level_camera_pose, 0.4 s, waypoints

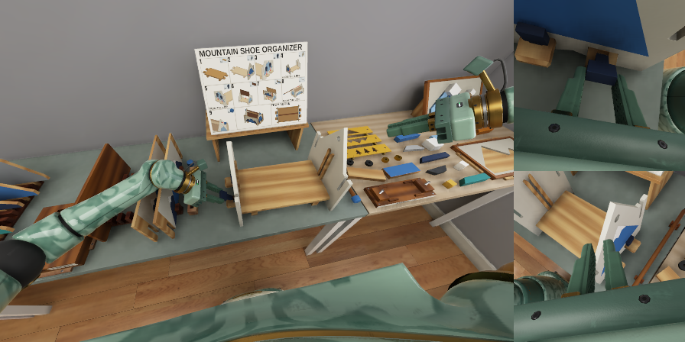R 338 267 343, -63 65 42, 56 0 83, 12. L -132 530 309, 64 76 12, 18 0 -98, 32. Base. Camera 628, 0 78 62, 100 0 0
R585567336437565542556500583012 L467632327564576512518500402032 B500500500

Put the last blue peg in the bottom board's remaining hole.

L470635327563577511517500401031
